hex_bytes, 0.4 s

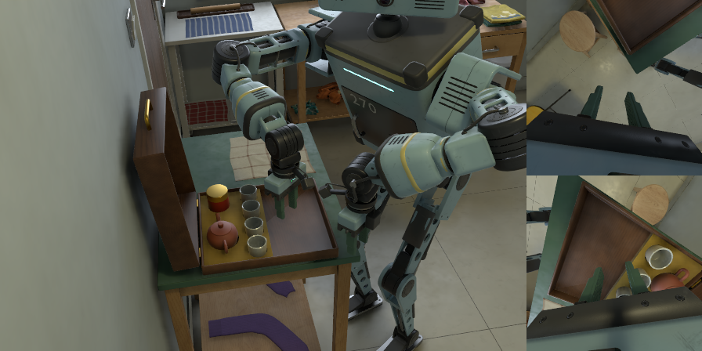R 10 893 1037, 0 100 1, -64 1 -77, 40. L 172 895 903, 0 100 1, 65 -1 76, 40. Base. Camera 998, -3 60 80, 100 6 0

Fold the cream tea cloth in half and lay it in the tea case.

800800800800800800A36800800800800800800A237056AB630
